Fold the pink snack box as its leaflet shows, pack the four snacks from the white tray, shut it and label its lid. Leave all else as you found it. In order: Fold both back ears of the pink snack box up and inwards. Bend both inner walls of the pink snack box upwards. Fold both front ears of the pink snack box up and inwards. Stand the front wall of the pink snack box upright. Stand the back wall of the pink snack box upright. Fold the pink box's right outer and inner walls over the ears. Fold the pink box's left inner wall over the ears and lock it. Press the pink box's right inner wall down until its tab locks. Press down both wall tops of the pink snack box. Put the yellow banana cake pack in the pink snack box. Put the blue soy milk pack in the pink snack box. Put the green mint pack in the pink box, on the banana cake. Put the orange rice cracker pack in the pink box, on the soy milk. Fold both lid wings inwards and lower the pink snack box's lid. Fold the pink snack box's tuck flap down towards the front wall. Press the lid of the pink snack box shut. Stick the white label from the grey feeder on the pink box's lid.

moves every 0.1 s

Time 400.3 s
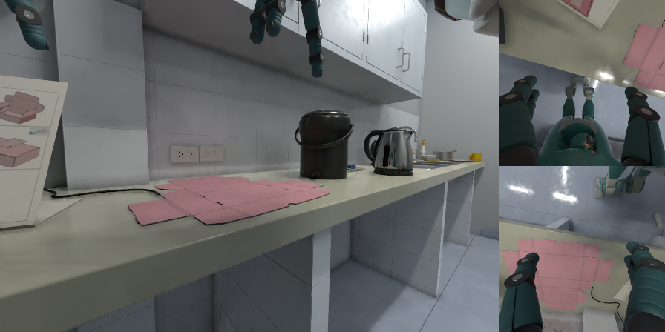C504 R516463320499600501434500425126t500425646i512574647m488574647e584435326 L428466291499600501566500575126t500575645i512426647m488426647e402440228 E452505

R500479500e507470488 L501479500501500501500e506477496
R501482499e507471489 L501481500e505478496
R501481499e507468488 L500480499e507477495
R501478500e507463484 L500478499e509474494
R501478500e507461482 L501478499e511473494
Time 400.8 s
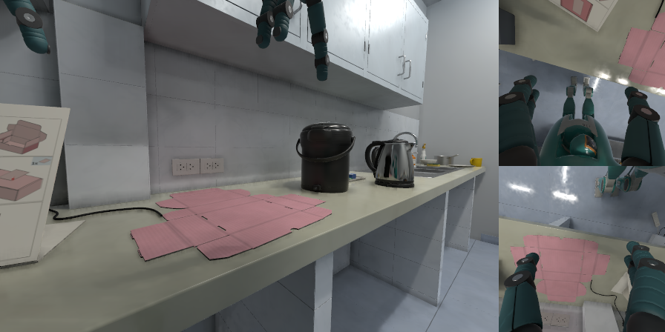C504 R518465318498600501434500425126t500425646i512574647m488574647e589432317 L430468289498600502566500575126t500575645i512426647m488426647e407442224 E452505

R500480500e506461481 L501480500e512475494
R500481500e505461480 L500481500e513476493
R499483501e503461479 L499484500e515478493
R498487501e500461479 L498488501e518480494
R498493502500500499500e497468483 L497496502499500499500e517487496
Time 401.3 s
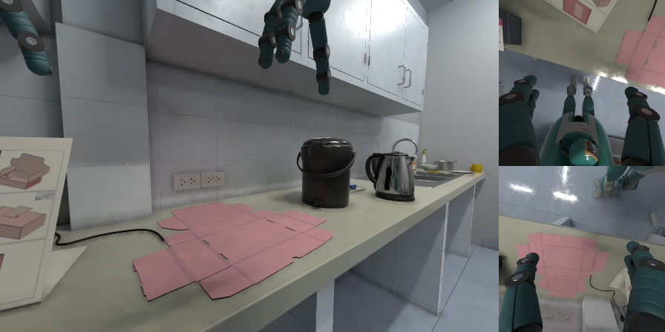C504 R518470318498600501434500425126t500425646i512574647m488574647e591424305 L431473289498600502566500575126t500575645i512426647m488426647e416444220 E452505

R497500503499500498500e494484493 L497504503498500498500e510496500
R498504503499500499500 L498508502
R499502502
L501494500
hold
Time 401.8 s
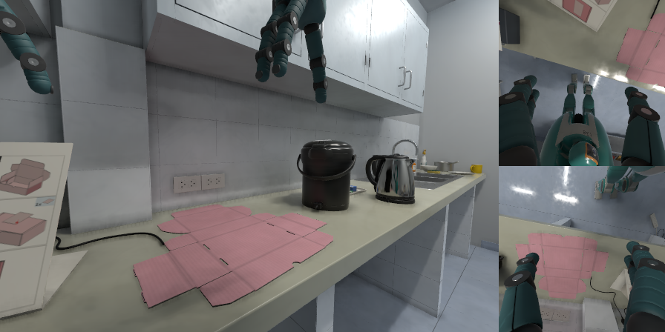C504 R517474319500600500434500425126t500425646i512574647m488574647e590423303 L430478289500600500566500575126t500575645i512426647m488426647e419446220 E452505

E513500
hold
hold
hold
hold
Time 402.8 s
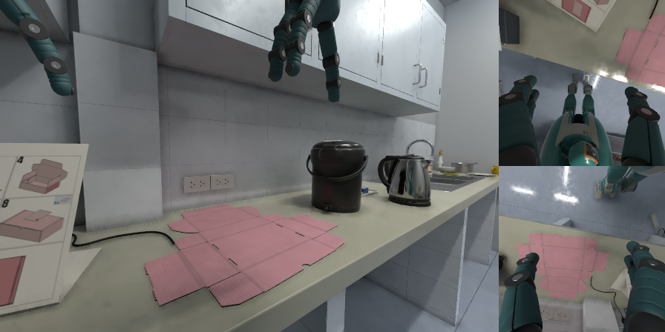C504 R522474318500600500430500428126t500425646i512574647m488574647e593423299 L433478292500600500570500572126t500575645i512426647m488426647e418446224 E454505

B503489497
B503485496
B504481496
B505478495
B505476494
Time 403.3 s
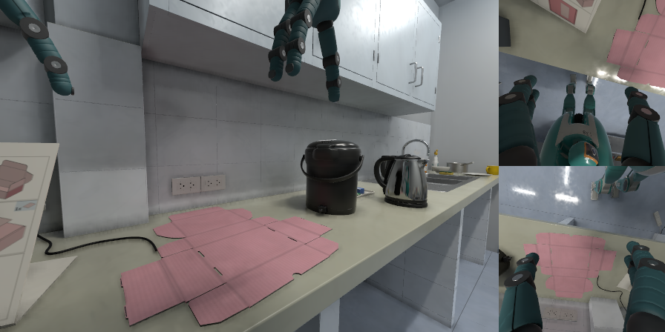C504 R522474318500600500430500428126t500425646i512574647m488574647e592423298 L433478292500600500570500572126t500575645i512426647m488426647e418446222 E454505

B506473494
B506471494
B507469493
B507467492
B507465491
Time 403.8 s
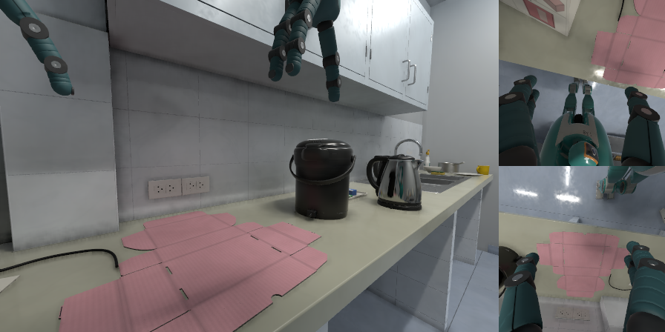C504 R522474318500600500430500428126t500425646i512574647m488574647e592423298 L433478292500600500570500572126t500575645i512426647m488426647e417446222 E454505

B508463491
B508462491
B508462492
B508462492
B508462491
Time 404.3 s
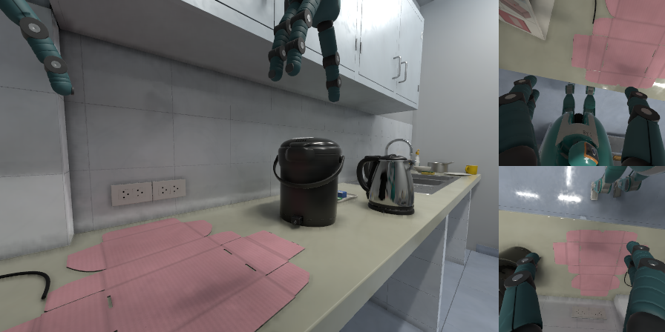C504 R522474318500600500430500428126t500425646i512574647m488574647e593423299 L433478292500600500570500572126t500575645i512426647m488426647e418446224 E454505

B508462491
B508462491
B508464491
B508465492
B507467492
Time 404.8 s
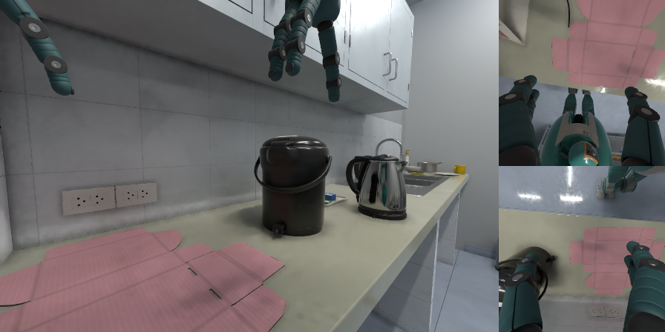C504 R522474318499600500430500428126t500425646i512574647m488574647e592423297 L433478292500600500570500572126t500575645i512426647m488426647e417446222 E454505

B507468493
B506470493
B506473494
B505476494
B505479495
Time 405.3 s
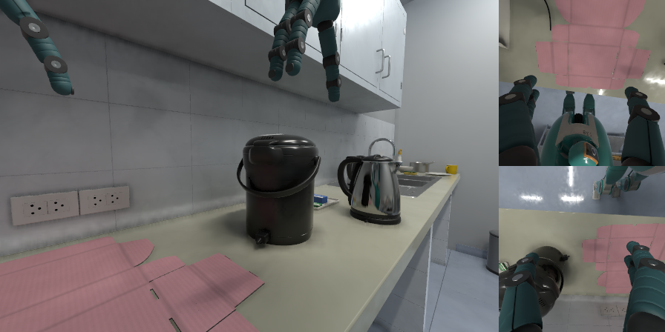C504 R522474318499600500430500428126t500425646i512574647m488574647e592423298 L433478292500600500570500572126t500575645i512426647m488426647e418446222 E454505

B504482496
B503485497
B502488497
B502491498
B501495499
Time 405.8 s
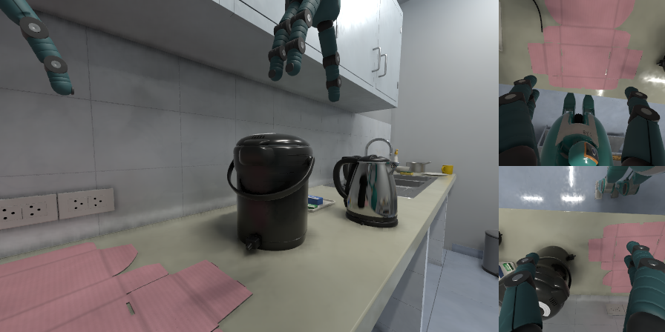C504 R522474318499600500430500428126t500425646i512574647m488574647e593423299 L433478292499600500570500572126t500575645i512426647m488426647e418446223 E454505

hold
hold
hold
hold
hold
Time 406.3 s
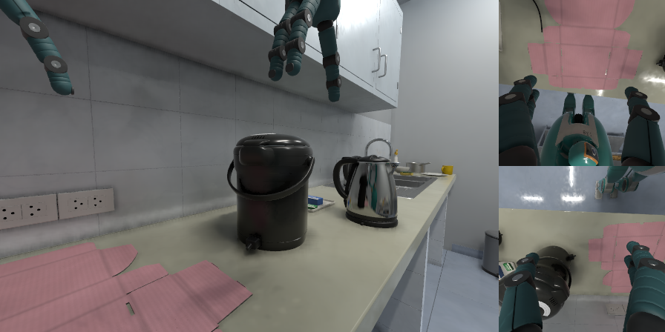C504 R522473318500600500430500428126t500425646i512574647m488574647e593423299 L433478292500600500570500572126t500575645i512426647m488426647e418446224 E454505

E504502
E522511
E553527
E588544
E614557
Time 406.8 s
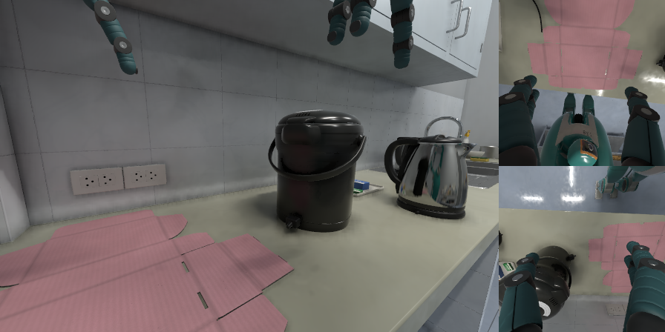C511 R543471309500600500415500448126t500425646i512574647m488574647e608421273 L451475306500600500585500552126t500575645i512426647m488426647e420443243 E468512

E624562
E618559
E595548
E560530
hold
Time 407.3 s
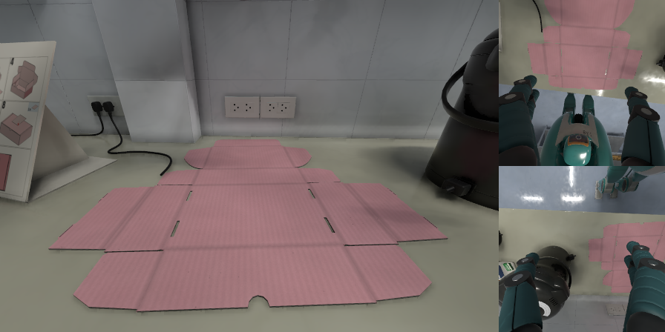C526 R578465276500600501400500498126t500425646i512574647m488574647e617415213 L498469320500600500600500503126t500575645i512426647m488426647e439437281 E499527

hold
hold
hold
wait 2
L489513495e481498499
L478527489e463497497
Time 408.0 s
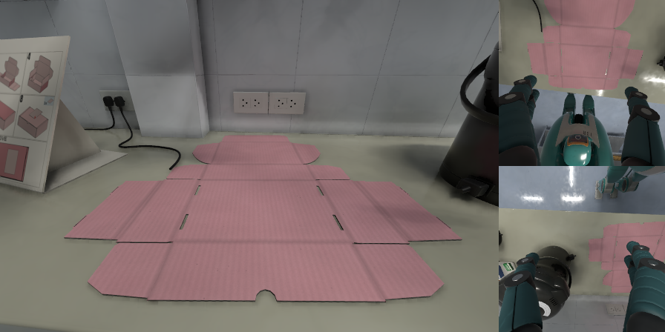C527 R579464275500600501400500500126t500425646i512574647m488574647e616414210 L498471319500600501600500500126t500575645i512426647m488426647e437436283 E500527

L472533487e459503497
L473532487
L475531488
L475531488
L474532488
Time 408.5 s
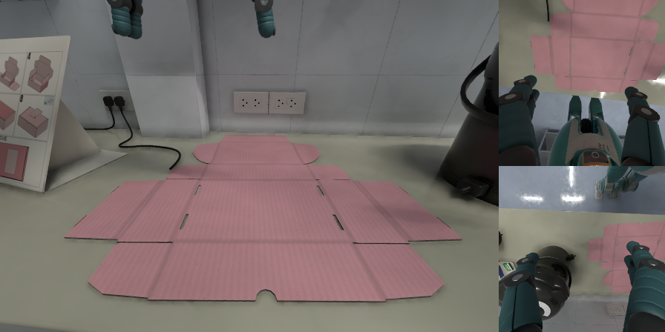C527 R579464275500600501400500500126t500425646i512574647m488574647e616414210 L483488313500600501600500500126t500575645i512426647m488426647e416442281 E500527

L476529488
L485518492
hold
hold
hold
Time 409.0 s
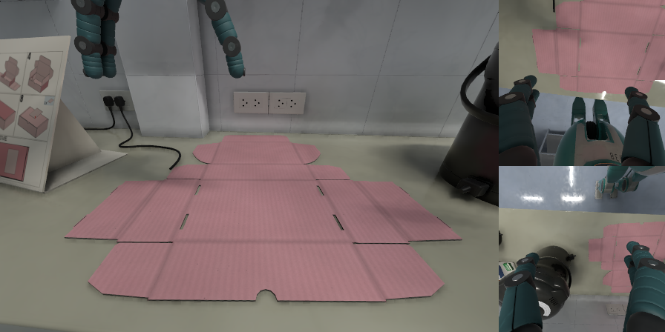C527 R579464275500600501400500500126t500425646i512574647m488574647e616414210 L477496310500600501600500500126t500575645i512426647m488426647e408446279 E500527

hold
L500500500
L503501498499501498500
L506502496498501496500e499499499
L509503495497502495500e499499499
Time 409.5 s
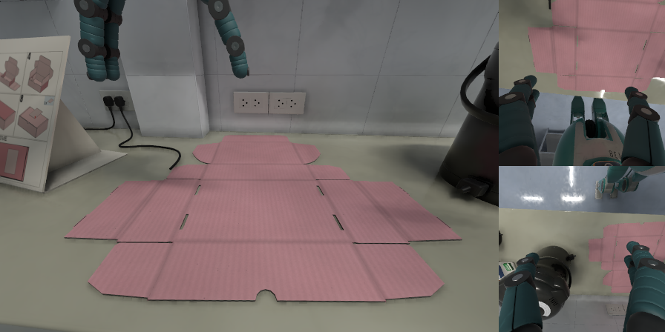C527 R579464275500600501400500500126t500425646i512574647m488574647e616414210 L478497309502600499600497500126t500575645i512426647m488426647e408446279 E500527

L512503493496503493500e498500499
L515504490495503490500e497502499
L518504488494502488500e496502499
L520503487493502486500e496502499
L523501486492502485500e495503499
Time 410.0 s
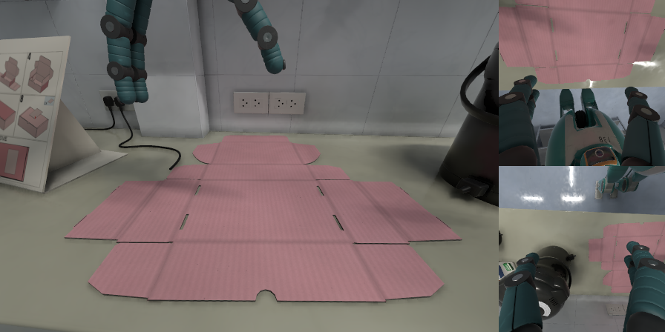C527 R579464275500600501400500500126t500425646i512574647m488574647e616414210 L488499303521597488597478496126t500575645i512426647m488426647e407446279 E500527

L525497486492502483500e495502498
L527496486492500481500e494503498
L528493488492498479500e493503497
L529490490492497478500e493504498
L529486493492495477500e493504497
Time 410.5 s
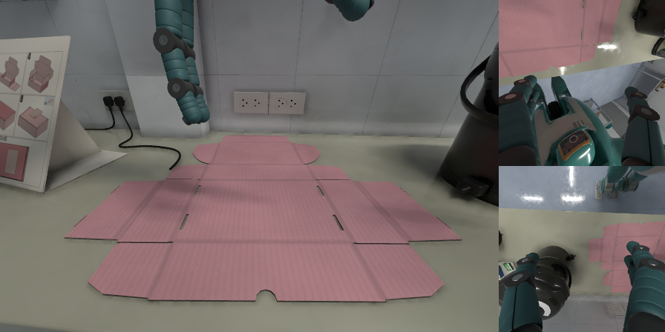C527 R579464275500600501400500500126t500425646i512574647m488574647e616414210 L502496296551583476585448501126t500575645i512426647m488426647e404448277 E500527

L528484498492492477500e492505497
L526480505492488477500e492504496
L522481511492485477500e491505497
L517480519493482478500e491504496
L513481527492479480500e492505496
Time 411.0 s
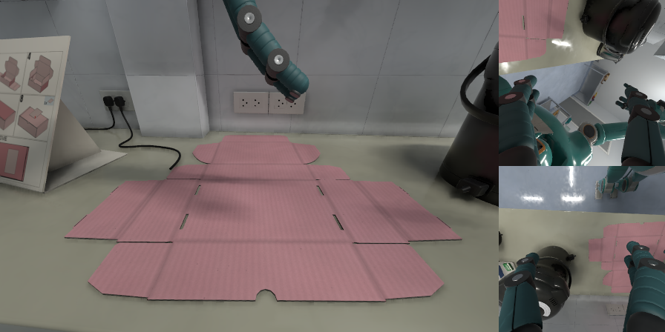C527 R579464275500600500400500500126t500425646i512574647m488574647e616414211 L518484300587546483549418528126t500575645i512426647m488426647e400450276 E500527

L508481535492476482500e492504496
L501484541490473484500e493504497
L495485545488470486500e493502497
L491486546487469488500e495500497
L486490545485470491500
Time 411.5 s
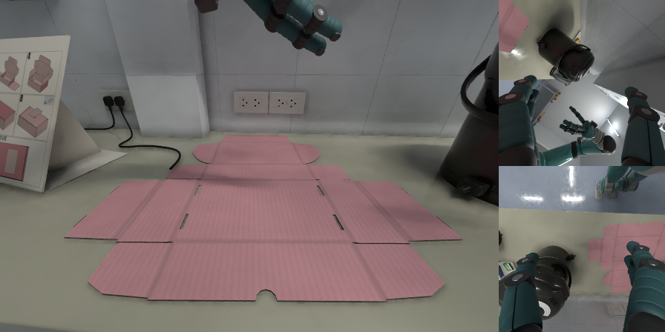C527 R579464275500600501400500500126t500425646i512574647m488574647e616414210 L518474323595520526501419558126t500575645i512426647m488426647e397450274 E500527

L481496542483471494500
L477504537482471496500e498499498
L473513531480471498500e498502499
L469522523478473502500e498499499
L467527515477475504500e499497499
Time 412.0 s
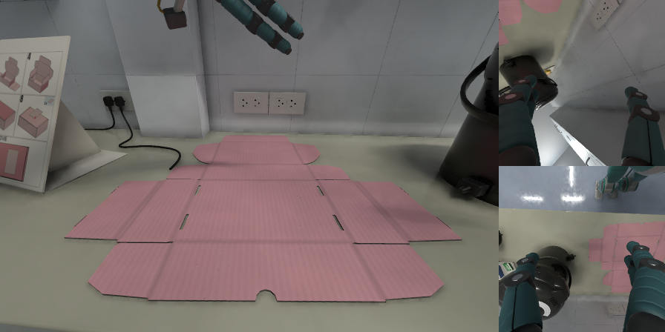C527 R579464275500600501400500500126t500425646i512574647m488574647e616414210 L504479343571532563461444573126t500575645i512426647m488426647e396449273 E500527

L467532505476477506500e499497498
L467535495475479508500e500496498
L467537485474482510500e500496499
L468536477473485512500e500497499
L470532469473487512500e500497499
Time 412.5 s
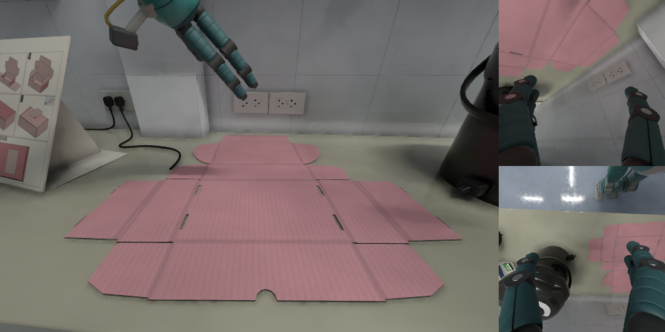C527 R579465275500600500400500500126t500425646i512574647m488574647e616414210 L485499339539571559439471574126t500575645i512426647m488426647e395448272 E500527

L472527462473489512500e500496499
L473525456472491512500e500499500
L475518454472491510500e499502500
L476513455473487508500e496507499
L477510462476481505500e493516499
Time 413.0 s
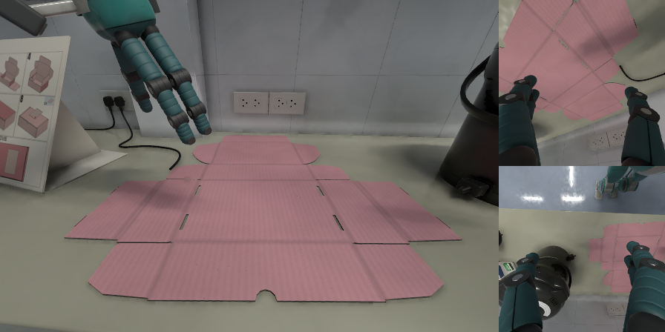C527 R579464275500600501400500500126t500425646i512574647m488574647e616414210 L469512314514597520427496569126t500575645i512426647m488426647e393449271 E500527

L479506476483476502500e491521498
L482505489489475500500e490523498
L485504497493477499500e491522497
L487504499495479500500e492520496
L487503499496481500500e493516495
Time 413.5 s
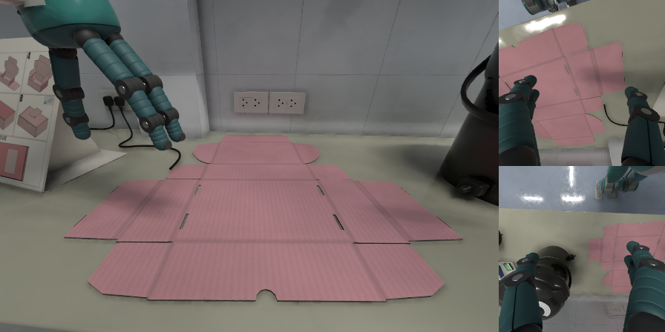C527 R579464275500600501400500500126t500425646i512574647m488574647e616414210 L460514307509599504405508531126t500575645i512426647m488426647e388460269 E500527

L488504498497483500500e493515496
L489503499497485500500e494513496
L490502499497487500500e496510496
L492501499498490501500e497507496
L494502499499493501500e498506498
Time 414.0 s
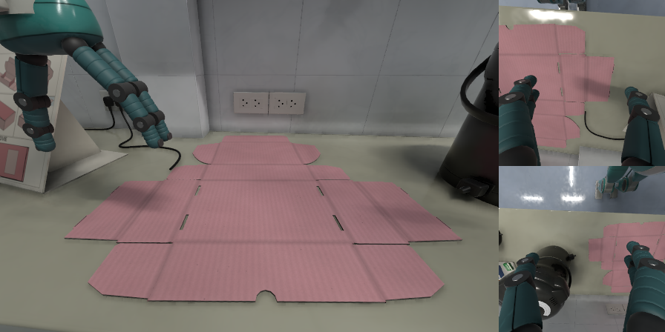C527 R579464275500600501400500500126t500425646i512574647m488574647e616414210 L454516306509600501401509506126t500575645i512426647m488426647e385467267 E500527

L496501500499495500500e498504499
L498501500
L499500500500499500500
hold
hold
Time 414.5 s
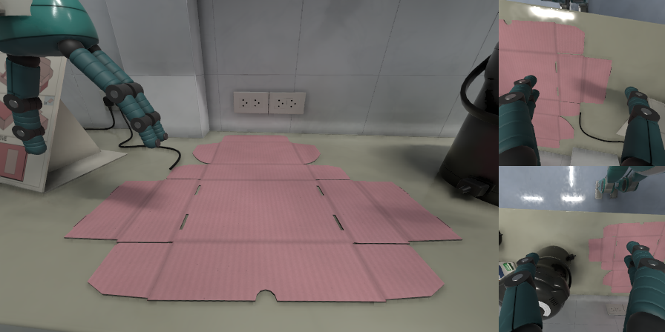C527 R579464275500600501400500500126t500425646i512574647m488574647e616414210 L453516306509600500400509499126t500575645i512426647m488426647e384468266 E500527

hold
hold
R502501500500501500500
R507503500501503501500
R511506500501504502500
R515509500501506502500e512512494 L501500500
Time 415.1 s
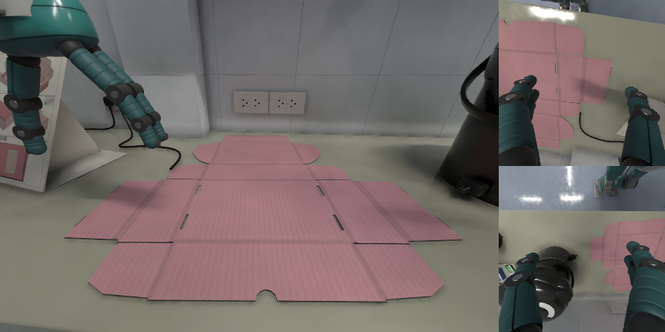C527 R582466275498600502400498503126t500425646i512574647m488574647e619417210 L453516306509600500400509500126t500575645i512426647m488426647e384468266 E500527

R518513501502507503500e515517494
R518517501502508504500e519523495
R517523502501508505500e520528499
R514527504500507505500
R508532507499506505500
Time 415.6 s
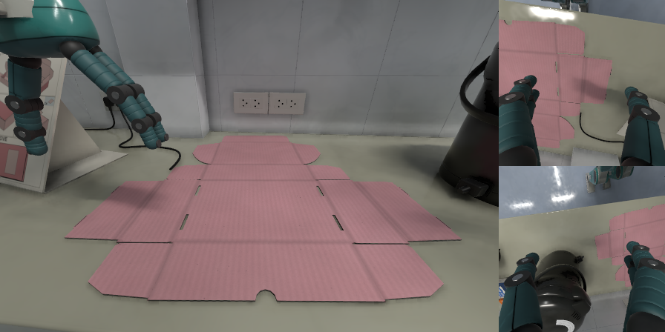C527 R591477276491599504402490517126t500425646i512574647m488574647e629431208 L453517306509600500400509500126t500575645i512426647m488426647e384468267 E500527

R500535508499505505500e517537513
R492537509499503504500e516540519
R485537511498501503500e512539525
R476535513498498503500e506534532
R470533513498496502500e500531535 Le500499500
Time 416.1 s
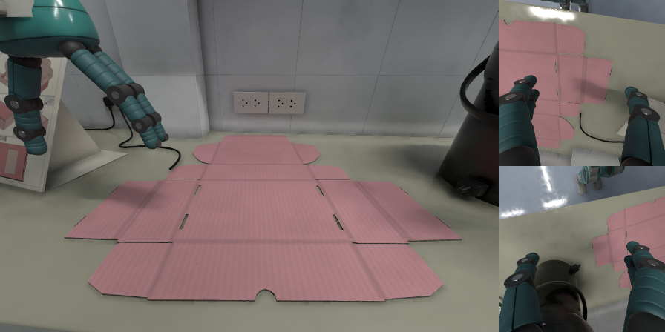C527 R584496282483599502404483521126t500425646i512574647m488574647e636451220 L453516306509600500400509500126t500575645i512426647m488426647e384468266 E500527

R466530511499495500500e496527537
R463526509500494499500e492521537
R463522507500493498500e489516537
R466518506500493497500e487511535
R469514504501493497500e486507531
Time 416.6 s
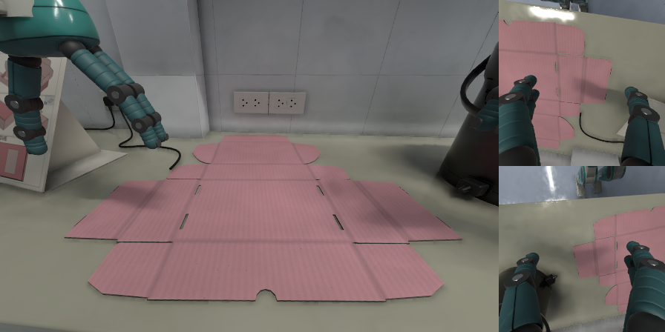C527 R565510287486599498401487509126t500425646i512574647m488574647e631463241 L453516306509600500400509500126t500575645i512426647m488426647e384467267 E500527

R473511502502494497500e487504525
R478509501502495498500e488503520
R484506500501496498500e491501515
R490504500501497499500e494500509
hold
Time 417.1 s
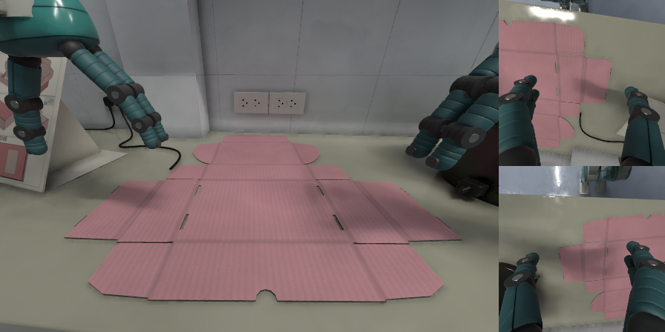C527 R555514287491600500400491501126t500425646i512574647m488574647e625464252 L453516306509600500400509500126t500575645i512426647m488426647e384467266 E500527

hold
hold
hold
hold
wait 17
R497510520t500505500i500495500m500495500 L503510513t500495500i500505500m500505500
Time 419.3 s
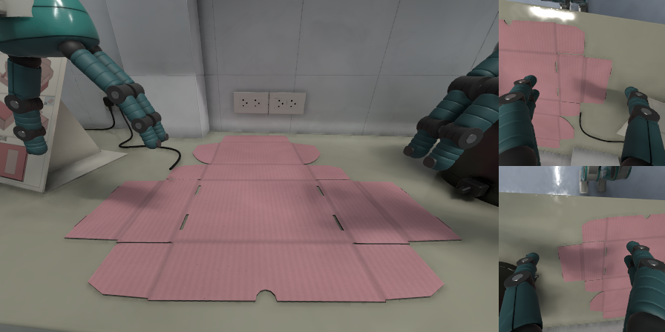C527 R554514287491600500400491500126t500425646i512574647m488574647e625464251 L453516306509600500400509500126t500575645i512426647m488426647e384467266 E500527

R495521540t500509500i500491500m500491500 L506519526t500491500i500509500m500509500
R495526549499500499500t500512500i500489500m500489500 L508524532t500488500i500512500m500512500
R495525549t500510500i500489500m500489500 L508521533t500490500i500511500m500511500
R494524548t500508500i500489500m500489500 L507521530t500492500i500511500m500511500
R494524548t500506500i500489500m500489500 L507521530t500494500i500511500m500511500
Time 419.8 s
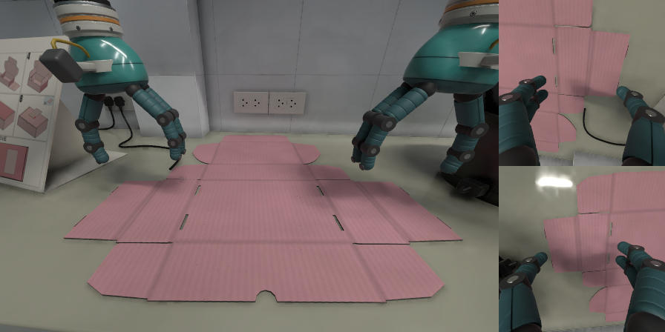C527 R551526312491600499400491500102t500439646i512559647m488559647e614474265 L457528322509600499400509500103t500561646i512441647m488441647e394474274 E500527

R495525548t500505500i500489500m500489500 L507522531t500495500i500511500m500511500
R495525549t500506500i500489500m500489500 L507522531t500494500i500511500m500511500
R495525549t500507499i500489496m500489496 L507522531t500493500i500511496m500511496
R495522545t500508499i500489491m500489491 L507521528t500492499i500511491m500511491
R497514527502500499500t500508500i500488486m500488486 L504513517t500491499i500513485m500513485
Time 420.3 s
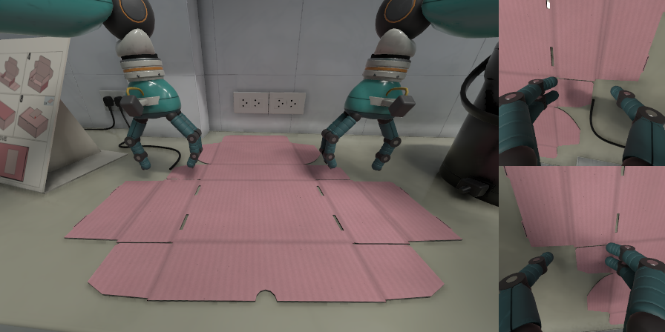C527 R547539338491600498400491500075t500449645i512541643m488541643e596482277 L460540338509600499400509500075t500552646i512459643m488459643e408481280 E500527

R499504509t500509496i500490487m500490487 Lt500491496i500510487m500510487
Rt500509493i500496493m500496493 Lt500491493i500504493m500504493
Rt500509490i500498496m500498496 Lt500491490i500502497m500502497
R500501501500500500500t500510487 Lt500489487
Rt500509496i500498499m500498499 Lt500491496i500502499m500502499
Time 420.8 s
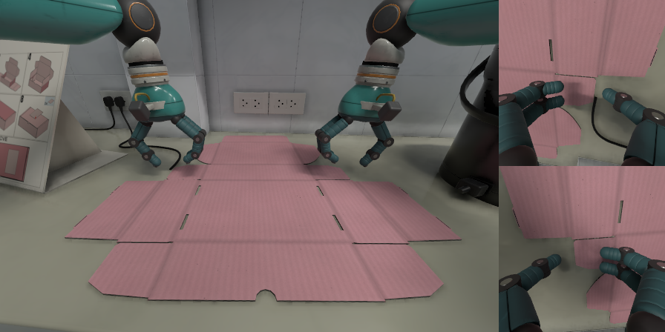C527 R547540340492600500400492500051t500463636i512531631m488531631e594482278 L461541340509600500400509500050t500536635i512469631m488469631e409481281 E500527

Rt500510500i500492497m500492497 Lt500491500i500508497m500508497
Rt500498502i500500501m500500501 Lt500502502i500499500m500499500
R499502500t500499496i500501500m500501500 L500502501t500500496i500499500m500499500
R496515502i500504501m500504501e496503502 L500513505t500503496i500496501m500496501
R494526503 L499523507t500500496
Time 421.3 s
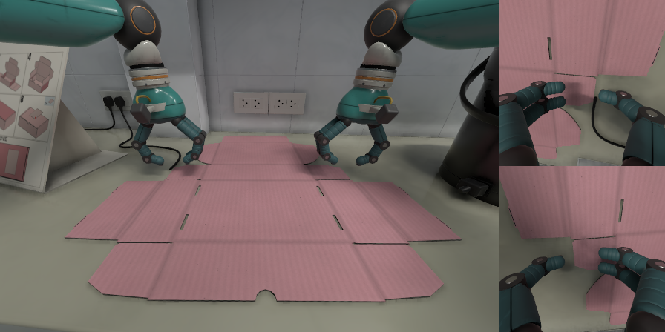C527 R546543341492600500400492500045t500468631i512530630m488530630e593483278 L461543341509600500400509500045t500532631i512470630m488470630e410482281 E500527

R496524503t500500498 L499522505
R499515501 L500513502t500500499
R500507499 L500506499
L500503499
hold
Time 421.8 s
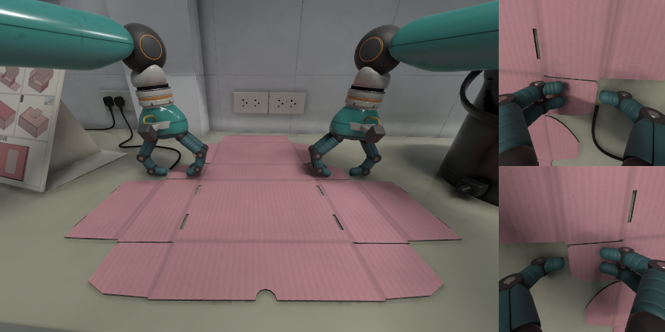C527 R545550342492600500400492500046t500468628i512531630m488531630e591485279 L460550342509600500400509500046t500532630i512469630m488469630e412485281 E500527

Rt500499501
hold
Rt500499502 L500501501
Ri500500501m500500501 L500502501
hold
L500502500
Rt500499502
Lt500501501
Rt500506501i500495500m500495500 Lt500494501i500505500m500505500
hold
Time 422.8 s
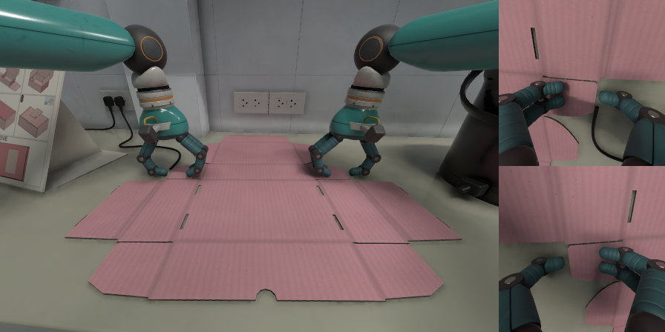C527 R545549342492600500400492500042t500470629i512529631m488529631e591485279 L460550342508600500400508500042t500530629i512471630m488471630e412486281 E500527

R500503500i500495500m500495500
R500503500t500504500i500496500m500496500 Lt500497500i500504500m500504500
Rt500501499i500498499m500498499 L501502501t500497499i500503499m500503499
Rt500506498i500494498m500494498 Lt500491496i500508497m500508497
Rt500511495i500489496m500489496 Lt500486494i500512495m500512495
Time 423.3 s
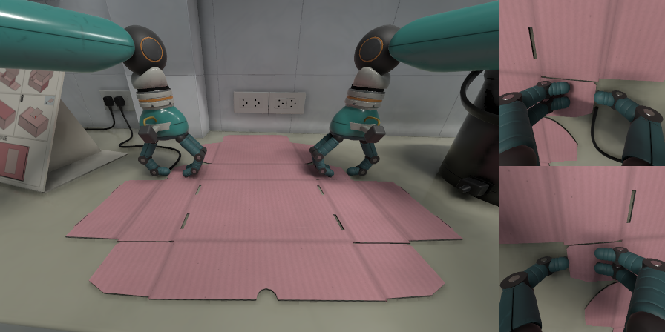C527 R545550341492600500400492500033t500474628i512524630m488525630e591485279 L460550342508600500400508499031t500525628i512477629m488477629e412486281 E500527

Rt500512495 L501501500t500491497i500507498m500507498
Rt500508498i500494499m500494499 Lt500503503i500496503m500496503
R496500499500499501500t500496502i500504503m500503503 Li500495504m500495504
Rt500496502i500504503m500504503 Lt500501502i500498503m500498503
Rt500502500i500499501m500499501 Lt500492497i500507498m500506498
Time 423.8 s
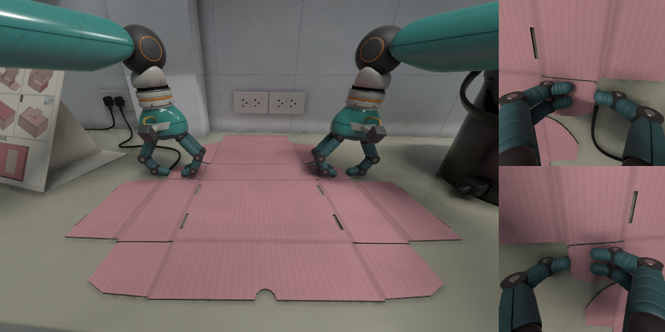C527 R545550341491600500400491499025t500476628i512519629m488518629e592486278 L460550342509600500400509500028t500525629i512479630m488479630e412486281 E500527

Rt500510496i500492497m500492497 Lt500493497i500506498m500506498
Rt500517492i500487494m500487494 Lt500495498i500504499m500504499
R498501500t500515492i500490495m500490495 Lt500496499
Rt500514494i500492498m500493498
Rt500500503i500508506m500508506 Lt500494499i500501500m500501500
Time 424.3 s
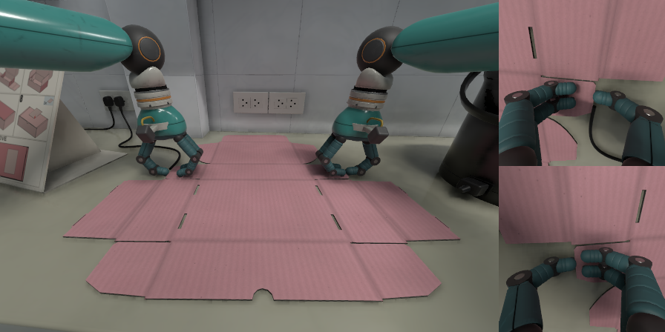C527 R547550341492600500400492500005t500484626i512506625m488506625e592486278 L459550342508600500400508499022t500524629i512485629m488485629e411486281 E500527

Rt500498504i500510506m500510506 Lt500493498
Rt500498504 Li500502500m500502500
Rt500500502 Lt500493497i500502499
Lt500493497m500502499
Lt500490497i500504499m500504499
Rt500503500 Lt500490497m500504499
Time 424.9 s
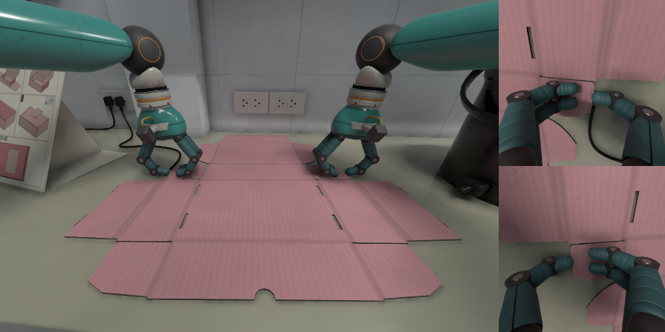C527 R546549342492600500400492499019t500480630i512516630m488516630e592485278 L459550342508600500400508499017t500522628i512488628m488487628e411486281 E500527

Lt500496501i500496502m500496502
Rt500504500 Lt500496501i500494503
Rt500503499i500501500m500501500
R497501500 L505501500t500496500i500496501m500496501
R496499500t500503499 L503500499
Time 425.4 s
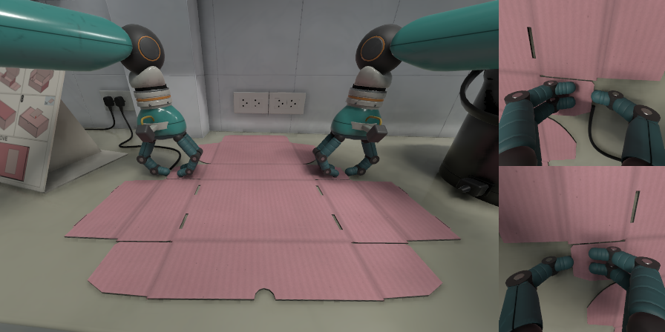C527 R546549342492600500400492499019t500480630i512517630m488517630e592485279 L459550342508600500400508499020t500521630i512484630m488484630e411485281 E500527

R495495500i500501500m500501500 L502496499t500495499
R495491500500500502500t500504499 L502493500500500498500
R495487500t500505498 L504488500t500494498
R494485499500500502500 L507485499500501498500
R492484500500500503500t500506497 L509484500500501497500
